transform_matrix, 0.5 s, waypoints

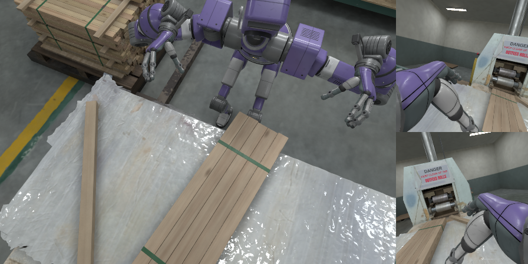R 510 -200 258, 61 58 -55, 79 -50 35, 96, tips 15 -12 123, 21 106 124, 4 106 125, -13 107 122. L 436 322 289, 67 -48 -57, -73 -58 -36, 96, tips 15 12 123, 21 -106 124, 4 -106 125, -13 -107 122. Camera 976 118 948, -41 -18 -90, -41 91 1
right matrix: 0.073 0.792 0.606 0.510 0.647 -0.500 0.576 -0.200 0.759 0.350 -0.549 0.258; gripper: 0.096; thumb: 0.015 -0.012 0.123; index: 0.021 0.106 0.124; middle: 0.004 0.106 0.125; ring: -0.013 0.107 0.122
left matrix: 0.161 -0.729 0.666 0.436 -0.660 -0.581 -0.476 0.322 0.734 -0.363 -0.574 0.289; gripper: 0.096; thumb: 0.015 0.012 0.123; index: 0.021 -0.106 0.124; middle: 0.004 -0.106 0.125; ring: -0.013 -0.107 0.122

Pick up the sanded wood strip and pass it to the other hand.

right matrix: 0.115 0.787 0.606 0.535 0.652 -0.520 0.551 -0.219 0.749 0.332 -0.573 0.247; gripper: 0.078; thumb: 0.015 0.000 0.124; index: 0.021 0.092 0.126; middle: 0.004 0.093 0.125; ring: -0.013 0.093 0.122
left matrix: 0.161 -0.737 0.656 0.448 -0.667 -0.572 -0.478 0.304 0.727 -0.361 -0.584 0.289; gripper: 0.078; thumb: 0.015 -0.001 0.124; index: 0.021 -0.092 0.126; middle: 0.004 -0.093 0.125; ring: -0.013 -0.093 0.122
